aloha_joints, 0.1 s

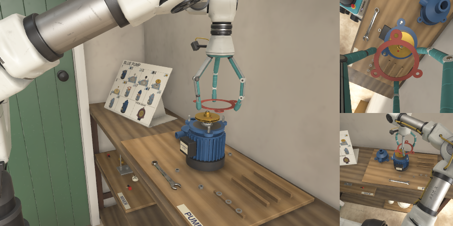R joints 124 24 -109 88 117 -86 56, 635 -88 231, -1 -1 -100, 100 4 -1, 111, tips 0 -62 200, 53 31 199, -54 31 199. Torso joints 302. Camera 176 -742 460, 40 86 -31, 91 -42 1
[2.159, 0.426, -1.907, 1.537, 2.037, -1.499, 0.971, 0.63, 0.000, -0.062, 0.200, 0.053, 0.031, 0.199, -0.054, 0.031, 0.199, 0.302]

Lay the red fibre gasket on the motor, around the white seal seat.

[2.155, 0.382, -1.904, 1.562, 2.049, -1.467, 1.032, 0.55, 0.000, -0.059, 0.200, 0.050, 0.029, 0.199, -0.050, 0.029, 0.200, 0.302]
